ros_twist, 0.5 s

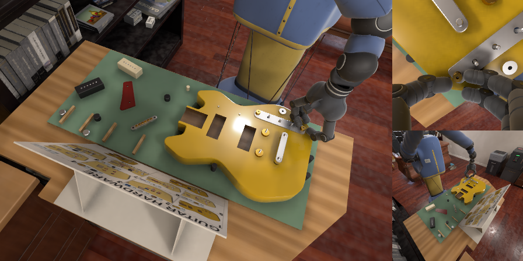R 582 317 60, 0 -1 -100, -50 -86 1, 14, tips 0 -19 159, 15 18 160, -15 17 160. Base. Camera 1154 244 716, -47 -24 -85, -56 82 8

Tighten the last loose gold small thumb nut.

twist: {linear: {x: 0.000, y: -0.001, z: 0.000}, angular: {x: 0.00, y: 0.00, z: -0.01}}
gripper: {position: 0.004}
thumb: {thumb_x: 0.000, thumb_y: 0.011, thumb_z: -0.001}
index: {index_x: 0.000, index_y: -0.010, index_z: 0.000}
middle: {middle_x: 0.000, middle_y: -0.010, middle_z: 0.001}
cmd_vel: {linear: {x: 0.000, y: 0.000}, angular: {z: 0.000}}
